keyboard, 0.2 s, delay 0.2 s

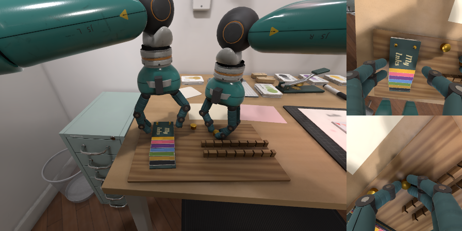R 117 259 305, 0 100 0, 75 0 -66, 9, tips 0 -13 146, 12 12 147, -12 13 147. L -26 228 289, 4 100 -3, 100 -4 9, 62, tips 0 40 146, 12 -39 147, -12 -39 147. Base. Head -1 35. Camera 285, 0 57 82, 100 0 0

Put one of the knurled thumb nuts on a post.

R> a9 r9 s2 i1 q15 l2 x9 L> d1 f1 s9 i2 q4 l6 x38 thumb 0 -9 0 index 0 8 0 middle 0 8 0
